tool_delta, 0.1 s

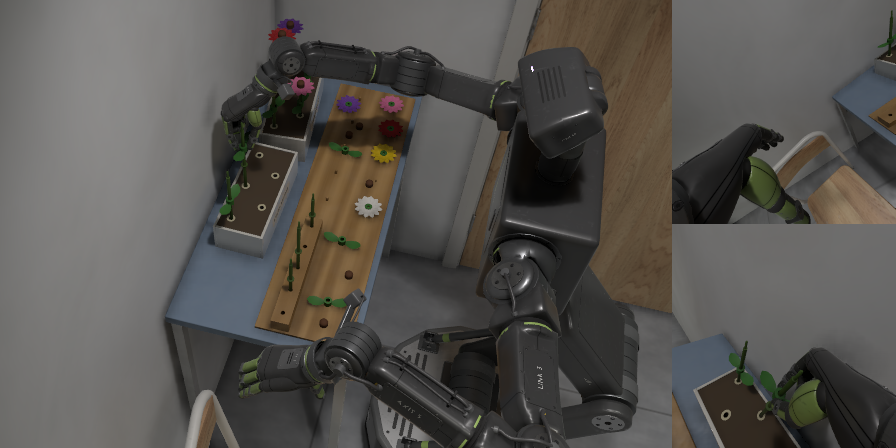R -139 1279 1181, 3 97 -25, -98 -2 -20, 5, tips 16 31 124, 16 58 126, 7 45 64, -10 42 57, -22 41 52. L -21 1183 568, 0 100 0, 97 0 -25, 96, tips 15 12 123, 21 -106 124, 4 -106 125, -13 -107 122, -28 -104 102. Base. Camera 2254, 4 80 60, 100 -5 0

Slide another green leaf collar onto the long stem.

R494500527500500500495t501509497i502491497m500499500r500500500l501499500 L500500500 B500500500
